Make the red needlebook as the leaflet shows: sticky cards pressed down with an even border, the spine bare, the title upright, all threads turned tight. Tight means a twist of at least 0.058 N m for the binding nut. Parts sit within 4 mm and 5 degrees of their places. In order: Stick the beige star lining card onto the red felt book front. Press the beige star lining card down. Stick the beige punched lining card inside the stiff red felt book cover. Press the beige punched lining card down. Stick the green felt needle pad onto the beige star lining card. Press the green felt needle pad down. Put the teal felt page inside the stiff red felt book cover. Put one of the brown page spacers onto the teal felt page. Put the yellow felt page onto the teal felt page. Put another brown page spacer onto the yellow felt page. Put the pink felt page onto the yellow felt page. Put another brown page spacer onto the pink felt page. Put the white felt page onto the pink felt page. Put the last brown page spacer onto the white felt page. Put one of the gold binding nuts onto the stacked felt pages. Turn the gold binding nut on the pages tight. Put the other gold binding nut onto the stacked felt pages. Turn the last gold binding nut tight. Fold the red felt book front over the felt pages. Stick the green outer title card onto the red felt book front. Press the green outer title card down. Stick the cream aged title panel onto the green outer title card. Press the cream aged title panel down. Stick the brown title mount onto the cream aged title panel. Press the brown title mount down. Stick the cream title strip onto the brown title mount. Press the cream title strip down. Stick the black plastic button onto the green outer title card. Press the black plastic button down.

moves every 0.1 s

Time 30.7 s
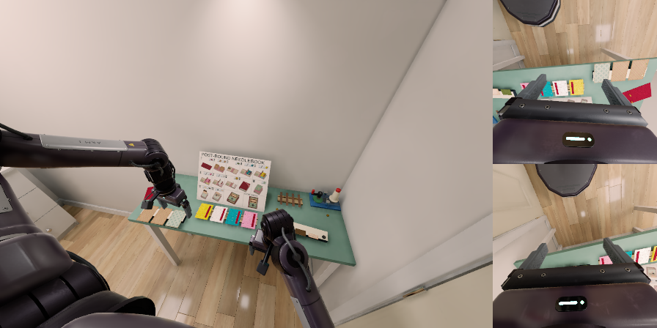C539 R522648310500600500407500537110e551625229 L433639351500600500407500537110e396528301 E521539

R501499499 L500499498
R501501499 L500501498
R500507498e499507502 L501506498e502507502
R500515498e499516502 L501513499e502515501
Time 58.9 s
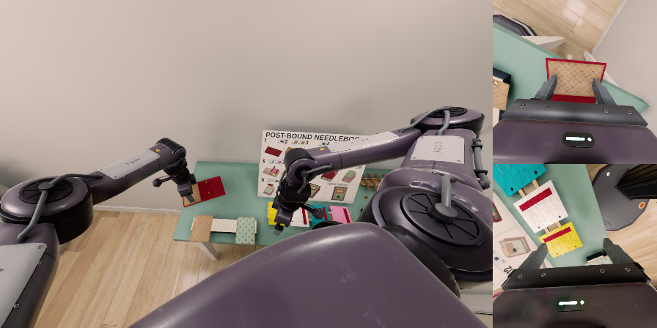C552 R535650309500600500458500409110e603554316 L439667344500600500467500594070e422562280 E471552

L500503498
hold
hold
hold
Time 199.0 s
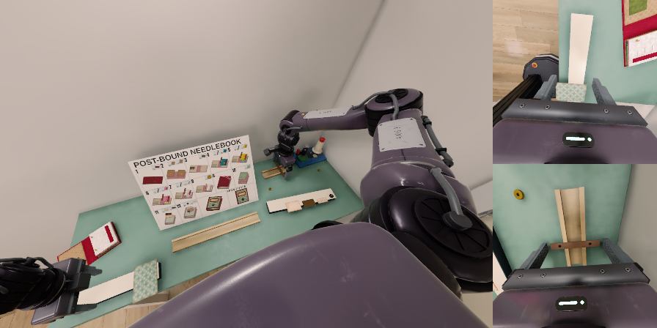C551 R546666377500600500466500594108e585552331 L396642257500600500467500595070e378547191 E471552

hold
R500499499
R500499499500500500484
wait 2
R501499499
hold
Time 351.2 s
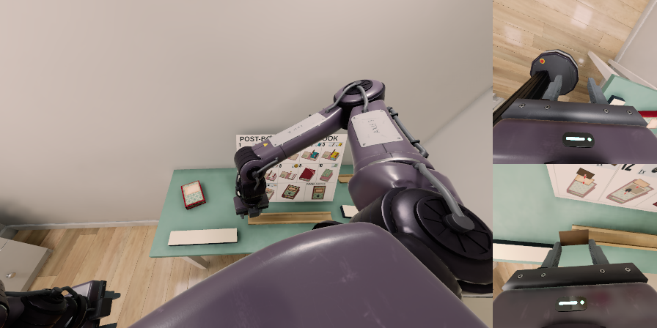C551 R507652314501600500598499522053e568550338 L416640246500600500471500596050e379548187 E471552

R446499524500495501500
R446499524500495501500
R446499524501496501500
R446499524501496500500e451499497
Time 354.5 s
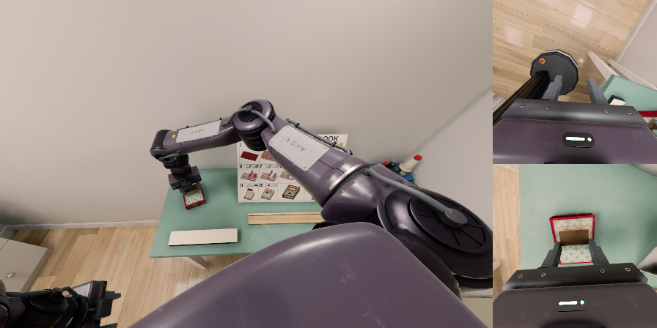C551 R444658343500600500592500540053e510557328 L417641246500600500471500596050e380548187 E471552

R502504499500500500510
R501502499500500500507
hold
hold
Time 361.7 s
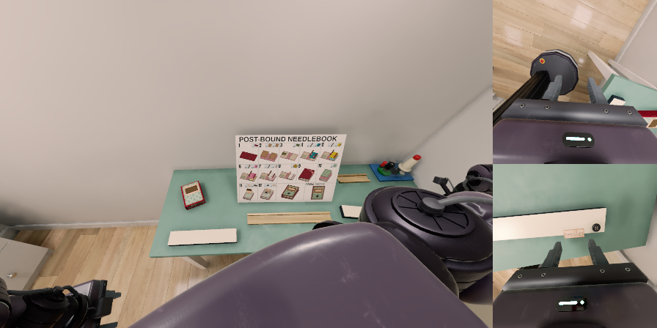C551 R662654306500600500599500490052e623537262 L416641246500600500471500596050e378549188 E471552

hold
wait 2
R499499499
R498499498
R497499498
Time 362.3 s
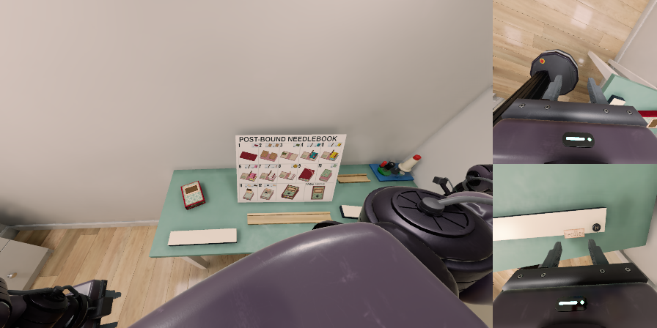C551 R662654306500600500599500490052e623537262 L416641246500600500471500596050e378549188 E471552

hold
hold
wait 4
R500507499
R501515499
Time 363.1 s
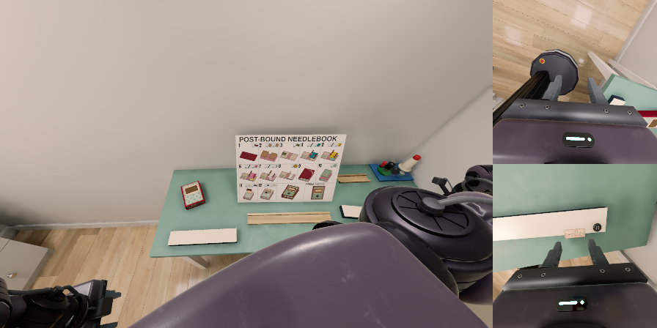C551 R662656306500600500599500490052e623538263 L416641246500600500471500596050e378549188 E471552

R501515500e501511505
R500511500e501510503 Le500500500
R499509499
R500507498
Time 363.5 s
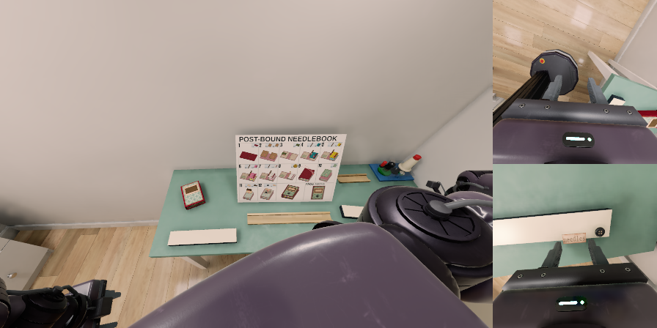C551 R662662306500600500599500490052e623542264 L415641246500600500471500596050e378549188 E471552

R500504499
hold
R499499499
hold
R500499499500500500497
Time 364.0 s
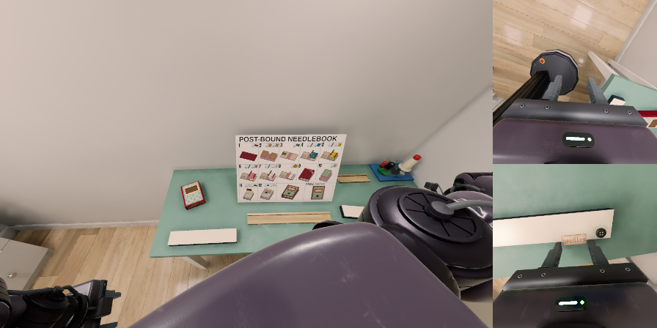C551 R662663306500600500599500490052e623543265 L416641246500600500471500596050e378549188 E471552

R500499499
hold
hold
hold
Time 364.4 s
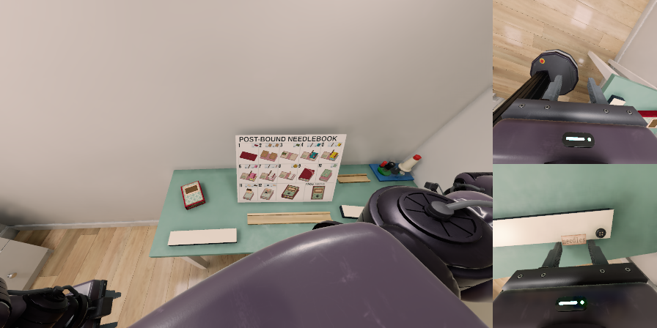C551 R662663306500600500599500490049e623543265 L416641246500600500471500596050e378549188 E471552

R499499499500500500497
hold
R500499499500500500497
hold
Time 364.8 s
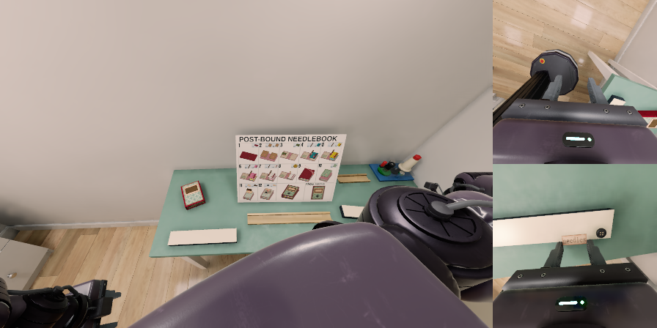C551 R662663306500600500599500490046e624543265 L416641246500600500471500596050e378549188 E471552

hold
R500499499500500499496
R500499499500500499509
R499499499
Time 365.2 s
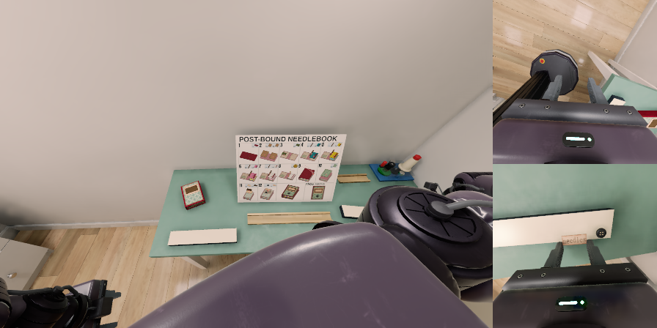C551 R662663306500600500599500489046e624543265 L416641246500600500471500596050e378549188 E471552

hold
R498499499
hold
R497499499
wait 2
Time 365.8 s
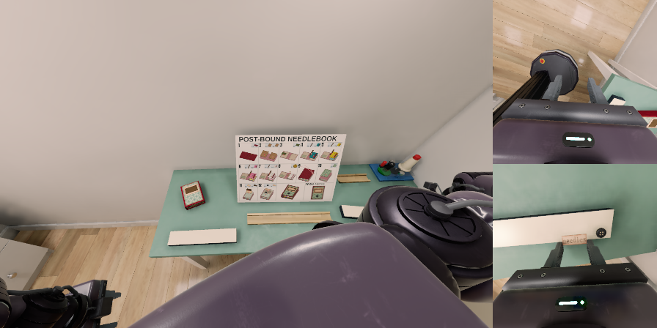C551 R662663306501600500599499489046e623542265 L415641246500600500471500596050e378549188 E471552

R496499499
R497499499500500501497
hold
hold
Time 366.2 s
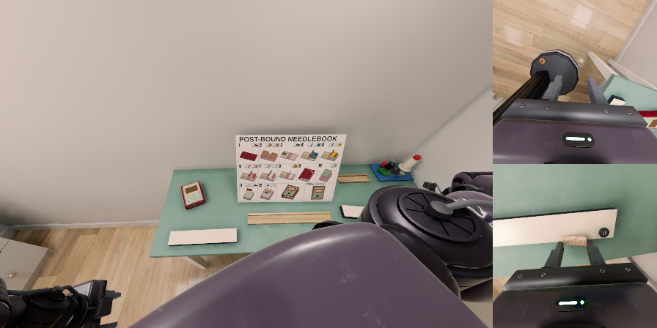C551 R661663306500600500599500490045e624542265 L416641246500600500471500596050e378549188 E471552

R499499499501500500509
hold
R499499499
hold
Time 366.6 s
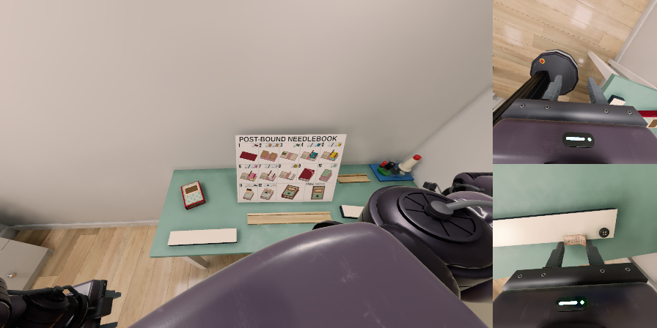C551 R661663307500600500599500490042e623542264 L416641246500600500471500596050e378549188 E471552

hold
R500498499
R500496499
R500495499
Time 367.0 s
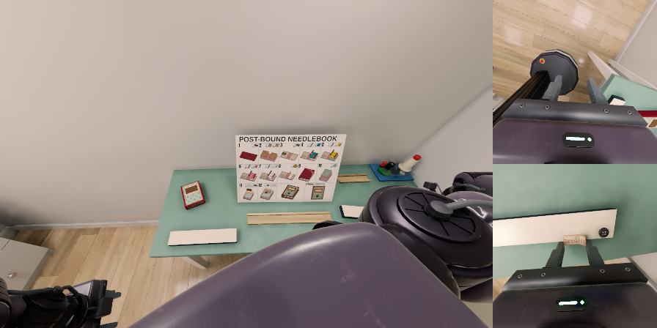C551 R661662307500600500599500490042e623542264 L416641246500600500471500596050e378549188 E471552

R499495499500500499497
R499496499
R499497499500500500500
hold
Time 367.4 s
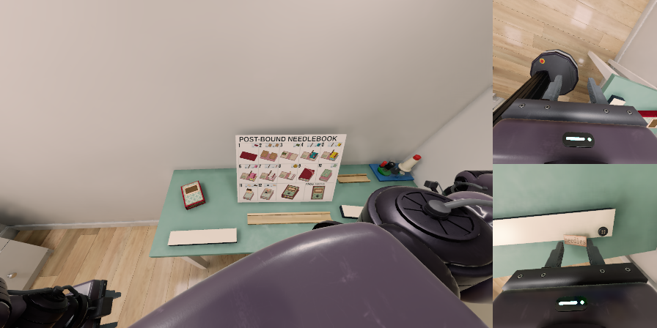C551 R661661307500600500599500490044e623541264 L416641246500600500471500596050e378549188 E471552

hold
hold
hold
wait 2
R500499500500500500504
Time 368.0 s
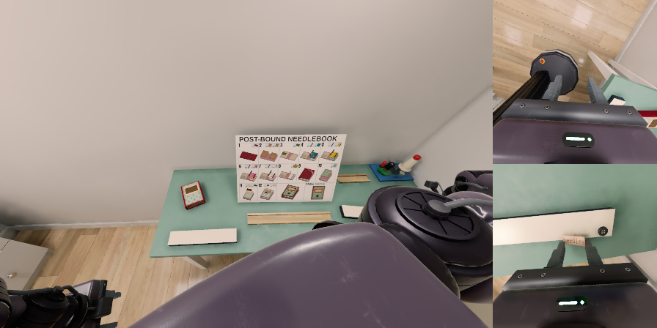C551 R661661307500600500599500490039e623541264 L416641246500600500471500596050e378549188 E471552

hold
R499499499500500500507
hold
hold
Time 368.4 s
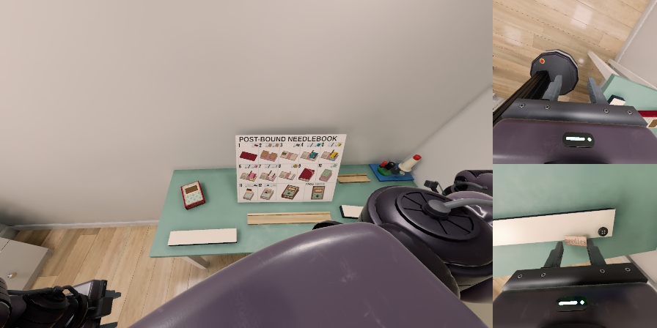C551 R661661307500600500599500489046e623541264 L416641246500600500471500596050e378549188 E471552

R500499499
R500499499500500500503
hold
R500499499500500500504
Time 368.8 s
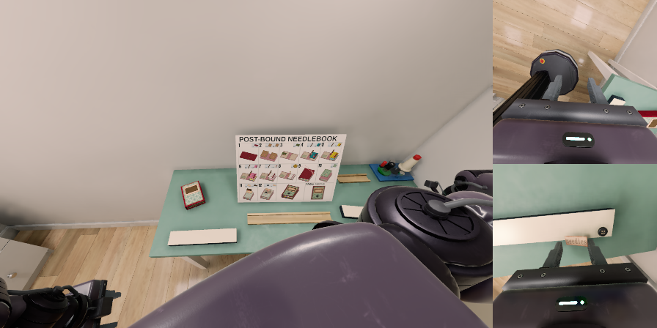C551 R661661307500600500599500489053e623541264 L416641246500600500471500596050e378549188 E471552

hold
hold
hold
R499500498
R499501498
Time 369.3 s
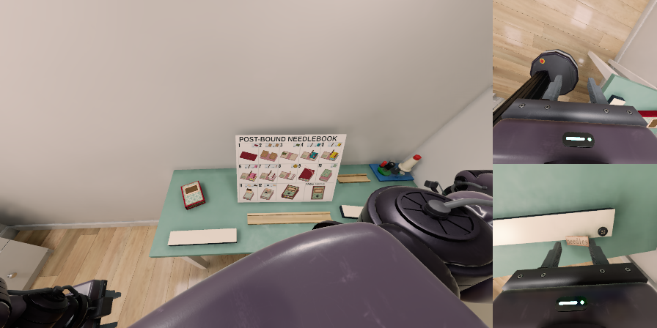C551 R661661307500600500599500489053e623541264 L416641246500600500471500596050e378549188 E471552

R499501498
hold
hold
hold
R500500499
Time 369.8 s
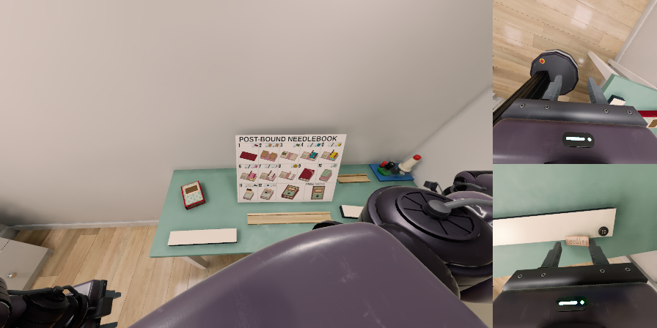C551 R661661306500600500599500489053e623541264 L416641246500600500471500596050e378549188 E471552

R500502499
R500503499
R500504499
R500504499
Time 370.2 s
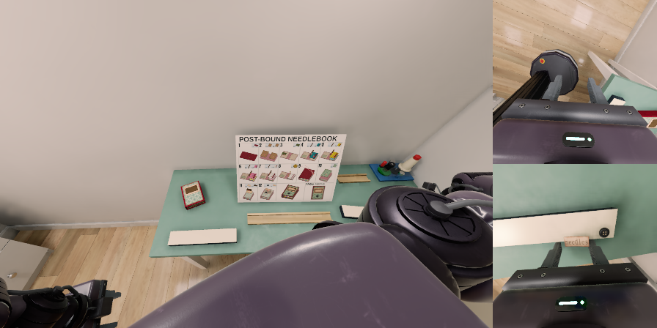C551 R661663306500600500599500489053e623542265 L416641246500600500471500596050e378549188 E471552

R500504499
R501504498
R500504498
R500502499
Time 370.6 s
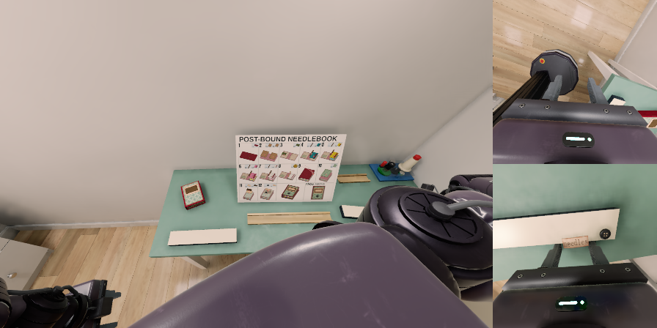C551 R661665306500600500599500489053e624543266 L416641246500600500471500596050e378549188 E471552

hold
hold
hold
R501499499
R502499498
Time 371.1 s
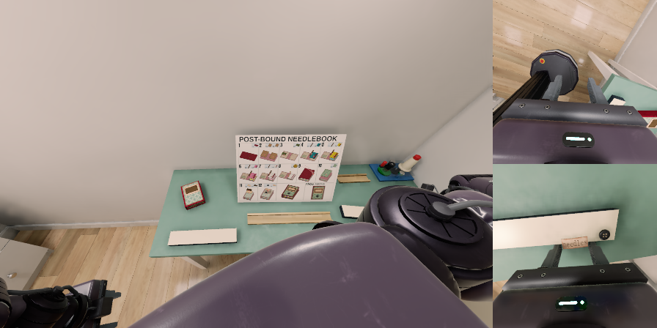C551 R662666306500600500599500489053e624544266 L416641246500600500471500596050e378549188 E471552

hold
hold
R500499499
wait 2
R499497498500498500500
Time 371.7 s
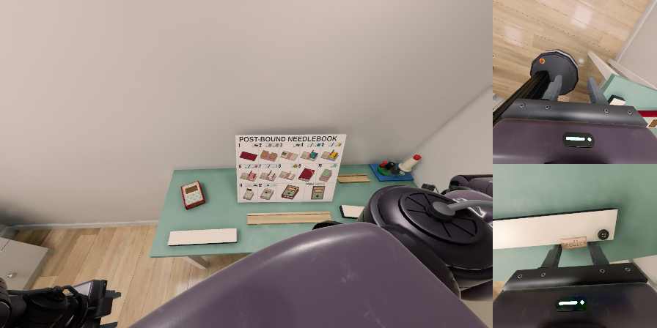C551 R662666306500600500599500489053e624544267 L416641246500600500471500596050e378549188 E471552

R499495498500496500500
R500494498
R500494499
hold
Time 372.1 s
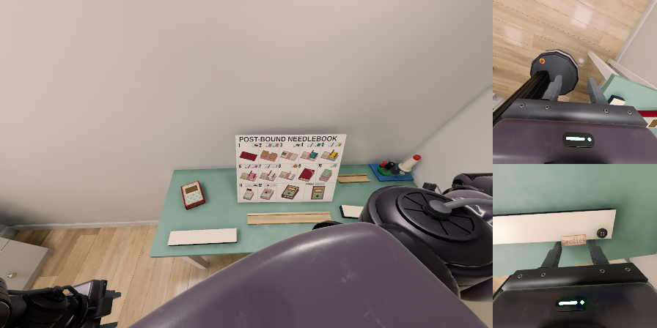C551 R662663306500600500600500493053e623542266 L416641246500600500471500596050e378549188 E471552

hold
hold
R499499499501500500497
R499499499501500500496
hold
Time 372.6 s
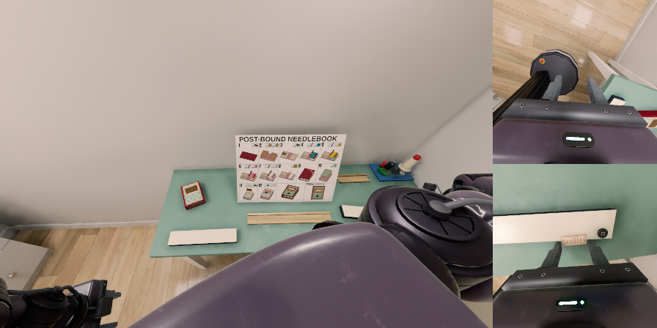C551 R662663306500600500600500493053e623542265 L416641246500600500471500596050e378549188 E471552

hold
hold
hold
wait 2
R500499499500500500497
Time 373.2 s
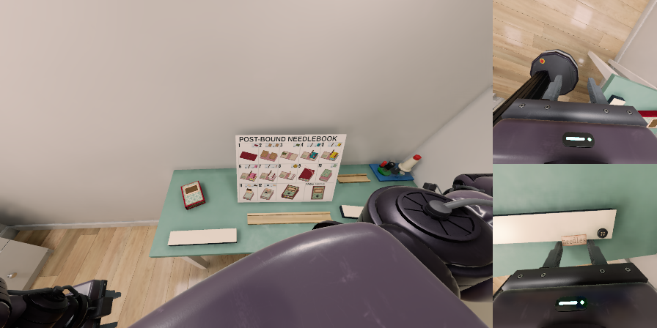C551 R662663306500600500600500493046e623542265 L416641246500600500471500596050e378549188 E471552

hold
R500499499500500500497
hold
R499499499500500500497
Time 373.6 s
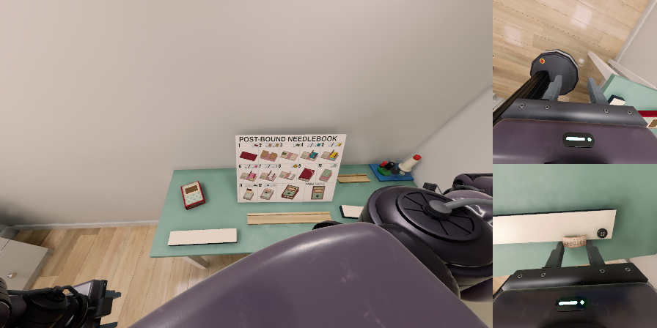C551 R662663306500600500600500493040e623542266 L416641246500600500471500596050e378549188 E471552

hold
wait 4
R500499499500500500503
R499499499
hold
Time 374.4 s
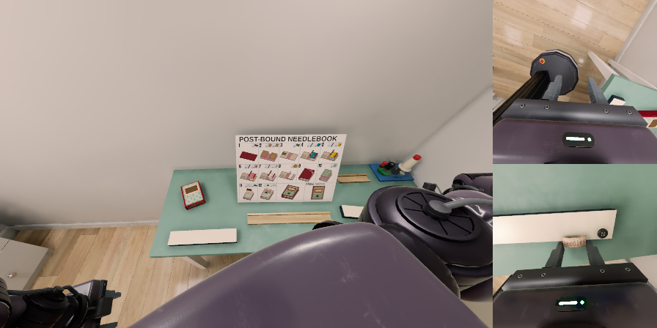C551 R662663306500600500600500493043e623542266 L416641246500600500471500596050e378549188 E471552

hold
R499499498500500500497
R498499499
R498499499500500500496
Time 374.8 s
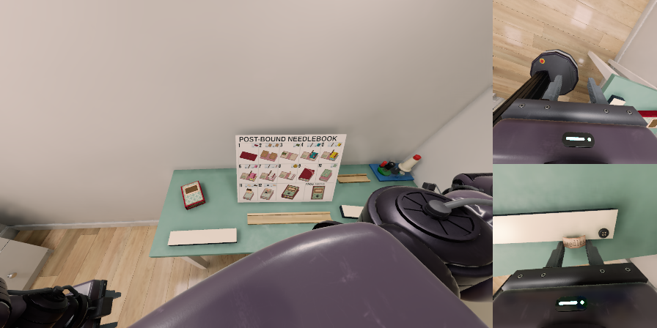C551 R661663306500600500600500493039e623542266 L416641246500600500471500596050e378549188 E471552

hold
R499499499501500500503
hold
R498499499
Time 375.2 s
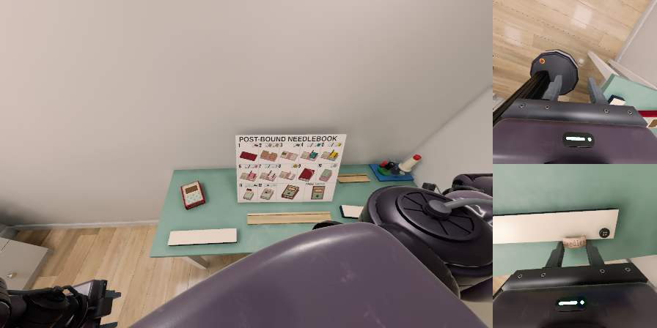C551 R661663306500600500600500493042e623542265 L416641246500600500471500596050e378549188 E471552

hold
hold
R499499499
R498499499
hold
